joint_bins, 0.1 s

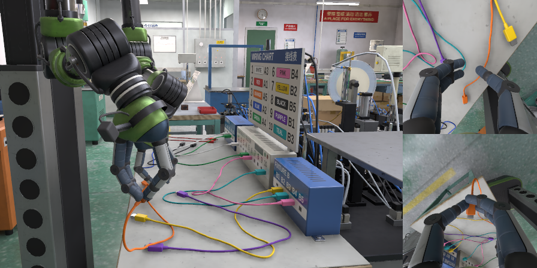R joints 52 -12 110 25 -68 139, 334 -481 172, -1 1 -100, -97 24 1, 1, tips 0 -10 143, 12 1 141, -12 16 147. L joints -57 3 79 33 -78 84, 272 -150 71, 16 0 -99, -81 -58 -13, 20, tips 0 19 145, 12 -18 146, -12 -18 146. Torso joints 816. Base. Camera 497 -982 383, -13 97 -22, 99 13 0

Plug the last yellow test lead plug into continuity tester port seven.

128 128 128 128 128 128 0 128 128 128 128 128 128 128 128 128 125 134 119 129 146 155 40 128 128 128 128 128 128 128 128 128 128 128 128 128
